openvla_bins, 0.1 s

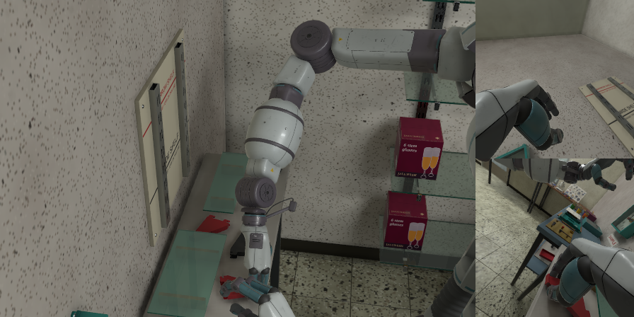R 57 337 1685, 0 84 54, -9 54 -84, 19, tips 21 36 153, 29 72 155, 6 79 154. L -4 281 1282, -75 -14 65, 19 89 41, 31, tips 22 -32 153, 30 -83 155, 6 -84 154. Base. Camera 1256, 0 -83 -56

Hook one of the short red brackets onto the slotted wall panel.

129 122 124 126 129 127 9 128 128 128 128 128 128 128 128 128 128 128 128 128 128 128 66 128 128 128 128 128 128 128 128 128 128 128 128
